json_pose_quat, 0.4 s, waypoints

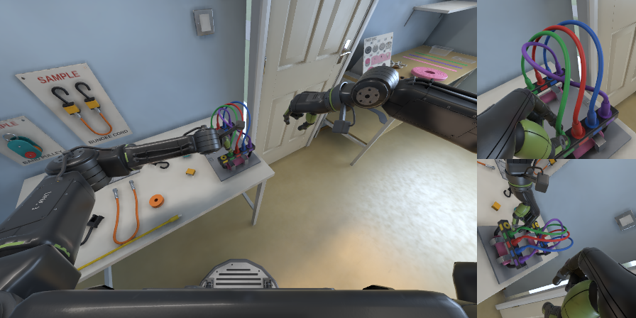R 522 -186 1062, 33 -2 -94, 49 86 15, 16, tips 15 25 124, 15 68 125, 7 44 74, -10 40 66, -21 39 59. L 552 35 917, 16 -36 -92, -95 -32 -4, 0, tips 16 -36 124, 16 -58 125, 7 -45 63, -10 -42 56, -22 -42 51. Base. Head 0 50. Camera 96 -2 1392, 64 0 -77, 0 -100 0
{"right": {"position": [0.522, -0.186, 1.062], "rotation": [0.164, 0.263, 0.950, 0.034], "gripper": 0.016, "thumb": [0.015, 0.025, 0.124], "index": [0.015, 0.068, 0.125], "middle": [0.007, 0.044, 0.074], "ring": [-0.010, 0.040, 0.066], "little": [-0.021, 0.039, 0.059]}, "left": {"position": [0.552, 0.035, 0.917], "rotation": [0.102, 0.793, -0.574, 0.177], "gripper": 0.000, "thumb": [0.016, -0.036, 0.124], "index": [0.016, -0.058, 0.125], "middle": [0.007, -0.045, 0.063], "ring": [-0.010, -0.042, 0.056], "little": [-0.022, -0.042, 0.051]}, "base": [0.000, 0.000, 0.000], "head": [0.000, 0.874]}

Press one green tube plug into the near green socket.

{"right": {"position": [0.523, -0.186, 1.062], "rotation": [0.163, 0.263, 0.950, 0.034], "thumb": [0.016, 0.025, 0.124], "middle": [0.006, 0.044, 0.074]}, "left": {"position": [0.549, 0.038, 0.895], "rotation": [0.103, 0.796, -0.572, 0.166], "thumb": [0.019, -0.070, 0.107], "index": [0.023, -0.025, 0.107], "middle": [0.007, -0.045, 0.062], "ring": [-0.010, -0.043, 0.056]}}
